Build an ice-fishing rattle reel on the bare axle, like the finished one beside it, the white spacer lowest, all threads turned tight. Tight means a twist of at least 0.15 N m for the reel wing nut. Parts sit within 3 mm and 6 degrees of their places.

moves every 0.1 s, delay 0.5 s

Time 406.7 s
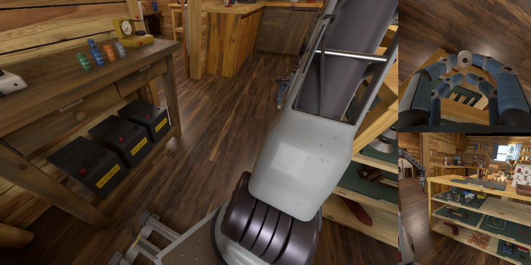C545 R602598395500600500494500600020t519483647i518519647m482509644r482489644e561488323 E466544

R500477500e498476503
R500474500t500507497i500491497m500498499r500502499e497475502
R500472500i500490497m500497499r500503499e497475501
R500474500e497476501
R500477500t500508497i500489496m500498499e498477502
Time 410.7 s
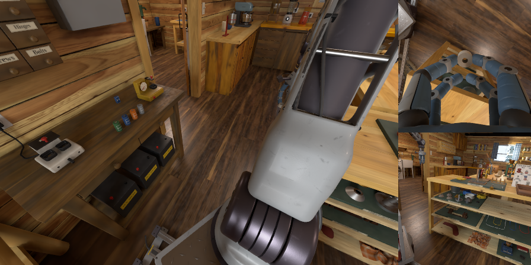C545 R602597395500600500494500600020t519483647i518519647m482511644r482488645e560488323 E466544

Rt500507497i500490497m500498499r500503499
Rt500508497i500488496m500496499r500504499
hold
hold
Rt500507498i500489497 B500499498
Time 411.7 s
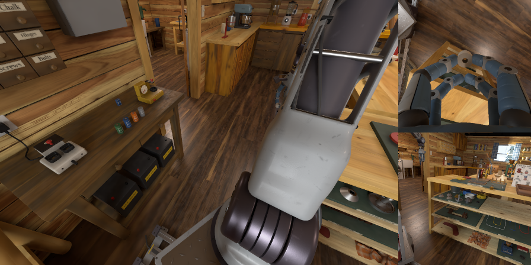C545 R601598397500600500494500600019t519483647i518519646m482507643r482491643e560489325 E466544

Rm500502501 B488492444
B486490437
Rt500506498i500492497m500501500 B485488430
Ri500491497m500499499 B484486424
Rr500501500 B483484420
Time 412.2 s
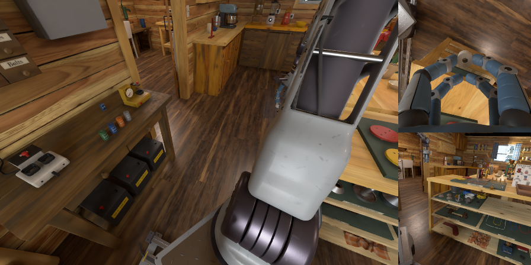C545 R601598397500600500494500600020t519483647i518519646m482509644r482489644e560489324 E466544

B483482417
Rt500507498i500490497m500498500 B484481414
Rr500501499 B485480412
Rm500499500 B486479412
Rt500506498i500491497 B487478414
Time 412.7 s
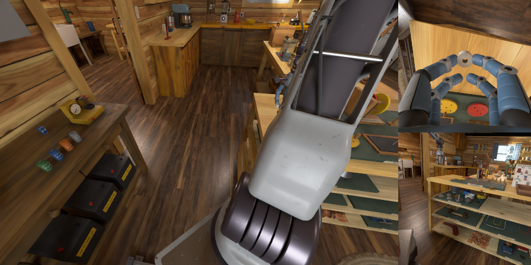C545 R601598397500600500494500600020t519483647i518519646m482510644r482489644e560489324 E466544

Ri500492497m500502500r500498500 B489478416
Rt500505498i500493498m500502501r500497501 B492478420
Rm500502501 B493480424
Ri500492498r500499501 B494482430
Rt500506498i500491497m500499499r500501500 B496483437
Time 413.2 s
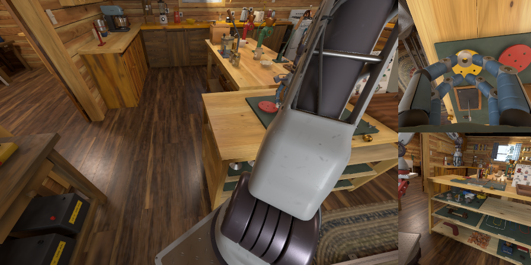C545 R601598397500600500494500600020t519483647i518519646m482508644r482490644e560489324 E466544

B498485445
B498488453
B499490462
B500493472
B500495482
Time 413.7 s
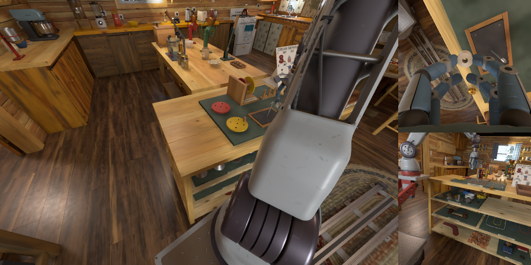C545 R601598397500600500494500600020t519483647i518519647m482510645r482488645e560489324 E466544

B500498491
B500493498
B500483501
B500468501
B500455499
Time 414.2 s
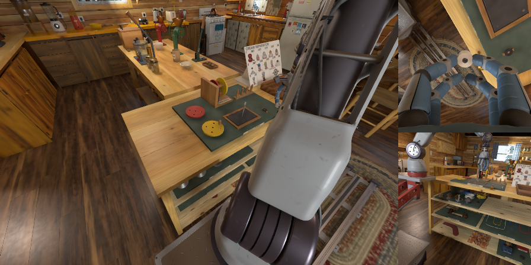C545 R601598397500600500494500600020t519483647i518519646m482509644r482489644e560489324 E466544

B500444499
B500437499
B499433500
B499433500
B500436500
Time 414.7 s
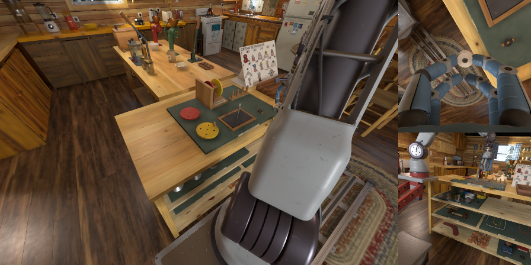C545 R601598397500600501494499600020t519483647i518519646m482509644r482489644e560489324 E466544

B501441499
B500450499
B499461500
B500475500
B501488500
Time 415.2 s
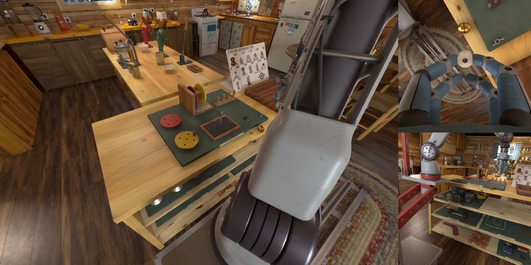C545 R601598397500600500494500600020t519483647i518519646m482509644r482489644e560489324 E466544

hold
hold
hold
hold
hold
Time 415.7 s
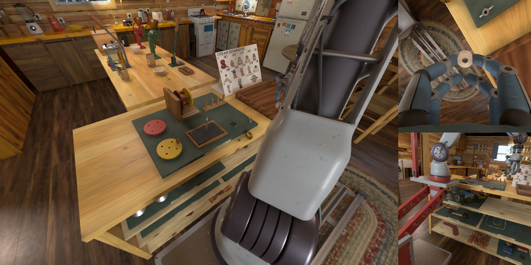C545 R601598397500600500494500600020t519483647i518519646m482509644r482489644e560489324 E466544

R493499504
R483500509
R468509517500499500500
R456520523500498500500
R447528528500498500500
R446531528500498500500
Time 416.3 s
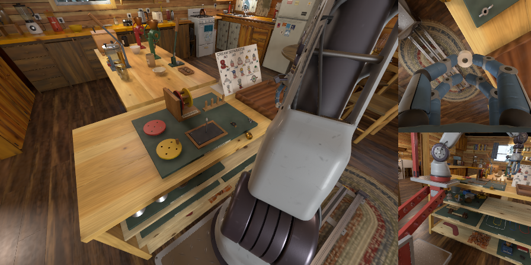C545 R600598397500600500494500600020t519483647i518519646m482509644r482489644e560489325 E466544

R447533528500497500500
R447534528500497501500
R447534528500497501500
R448534527500497500500
R451532526501497500500
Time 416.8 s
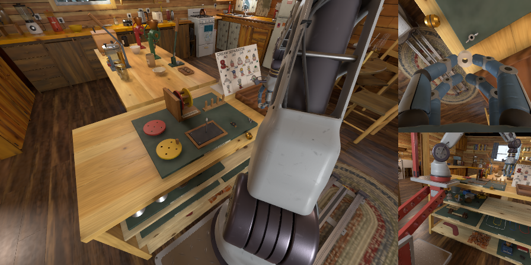C545 R579608408501600500491500600020t519483647i518519646m482509644r482489644e552493334 E466544

R456530523
R469523516501499501500
R483517509500499500500t500505498i500493498
R494511504t500502499i500498499
R498511501t500499500i500501500
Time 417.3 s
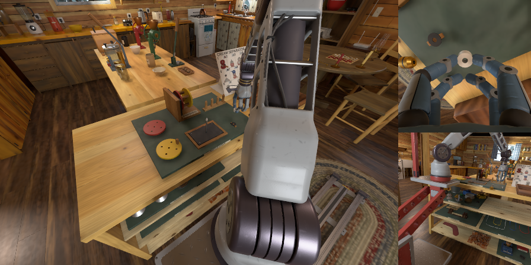C545 R552625422501600500486501599020t519483647i518519646m482509644r482489644e541504348 E466544

R501506500m500501500r500499500
Rt500499500i500501500m500502500r500498500
Rt500499500
Rt500497500i500503500m500504500r500496500
Rt500494500i500506500m500510501r500492501
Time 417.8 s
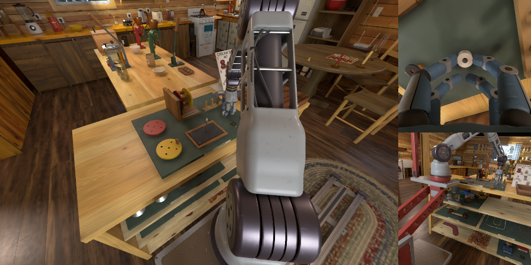C545 R543633427501600500485500599022t519483647i518520647m482509644r482489644e537510354 E466544

Rt500491500i500509500m500515502r500487502
Ri500506500m500513503r500489502
Ri500503500m500509502r500492501
Ri500499500
R500499500500500503500i500499500
R500497500499500508500m500502500
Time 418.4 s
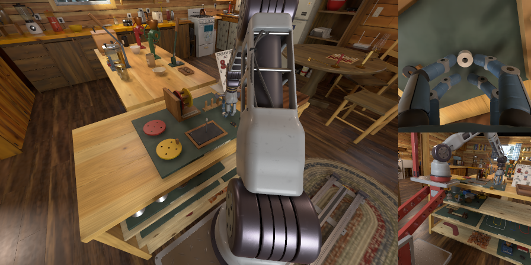C545 R544634427501600500485500599031t519477647i518525647m482516644r482482645e537511355 E466544

R500494500498500516500m500501500
R500490499496500525500
R501489499494500532500
R501491501494500536500
R500494501494500538500
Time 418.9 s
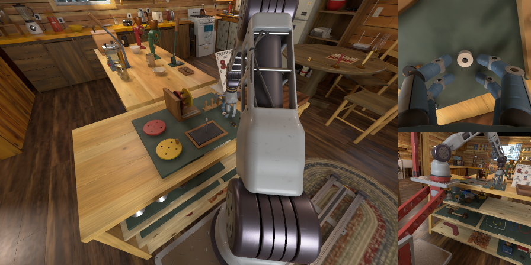C545 R544634427498600500485500599041t519472647i518528647m482527646r482473646e539511354 E466544

R501497501495500539500
R501499501495500538500
R501501501495500537500
R500501500495499532500
R501502499496499523500
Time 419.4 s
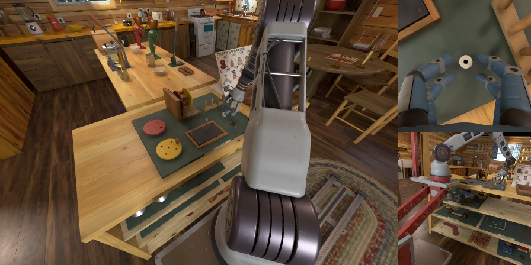C545 R542629427452588492485501599041t519472647i518528647m482528646r482472646e555521358 E466544

R500501499498500514500
hold
hold
hold
hold
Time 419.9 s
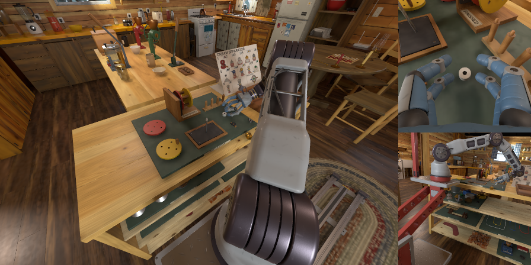C545 R541627427412545486485500599041t519472647i518528647m482528646r482472646e569545364 E466544

R497503500
R494507500t500503500i500498500m500499500r500501500
R494510500499500500500t500502500
R496509500t500505499i500494499m500494499r500506499
R498506500t500502500i500499500m500499500r500501500
Rt500502500i500498500m500497500r500502500
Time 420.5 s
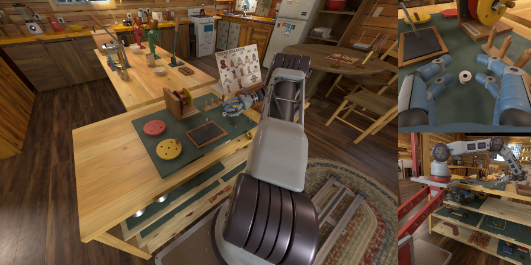C545 R541627427408538486485500599041t519472647i518528647m482528646r482472646e569548365 E466544

Rt500504499i500495499m500495499r500504499
Rt500501500i500499500m500499500r500500501
Rt500504500i500497500m500497500r500503500
Rt500504501i500497501m500497501r500503501
Rt500505500i500496500r500504500
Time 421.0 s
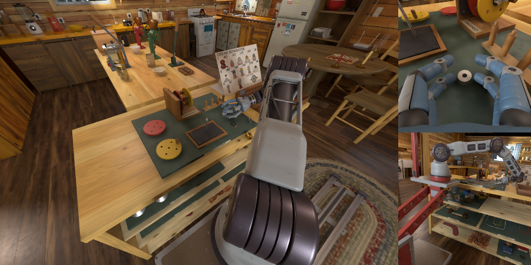C545 R539631427408537486485500599033t519476647i518525646m482525646r482475646e569550366 E466544

Rt500504500i500495500m500496500r500504500
Ri500496500m500496500r500505500
Rt500502499i500498499m500497499r500502499
Rt500505498i500493497m500492497r500508497
Rt500508496i500489495m500486494r500513495
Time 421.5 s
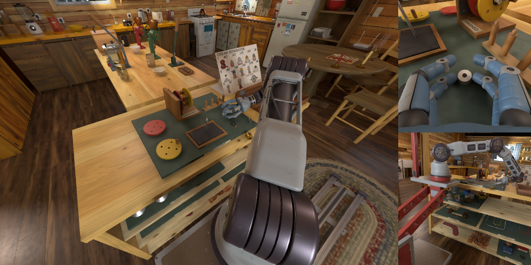C545 R539631427408537486485500599024t519481647i518521647m482520646r482479646e569550366 E466544

Rt500508497i500489496m500486495r500514495
Rm500486495
Rt500501499i500497499m500487495
Rt500499500i500500501m500489496r500512496
Rt500492504i500509505m500498501r500503501
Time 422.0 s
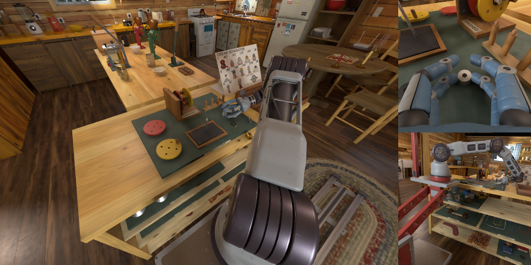C545 R539631427408537486485500599011t519487645i518513645m482518646r482481646e569550366 E466544

R499499500500500498500r500504501
R498497500501500494500
R497494500502500486500m500496500r500505500
R495491499504500477500m500495499r500506499
R493491499505500471500i500501500m500494499r500506498
R493494499505500467500r500506498
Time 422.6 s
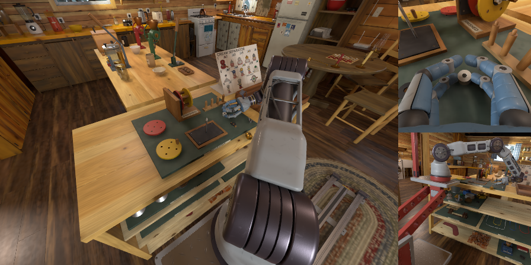C545 R539631427409538486485501599010t519486646i518512646m482518647r482481647e568550366 E466544

R493498499505500465500m500493498r500507498
R492499498506500465500r500507497
R492502499506500465500m500492497
R493503499505500464500m500491497
R493505499505500465500r500508497
